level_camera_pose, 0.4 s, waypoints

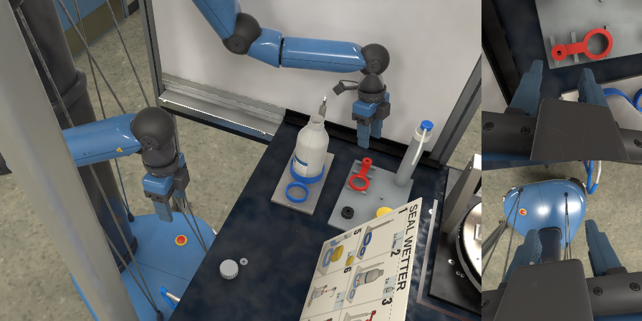R -134 741 542, 5 100 -1, -33 1 -95, 56. L 358 791 804, 16 97 -19, -73 -1 -69, 46. Base. Camera 915, 1 74 67, 100 -2 0
R466685385505600499467501405056 L589698451516597481427499431046 B500500500

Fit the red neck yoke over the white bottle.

R449686377500600500466500406056 L591707451519597482430500428046
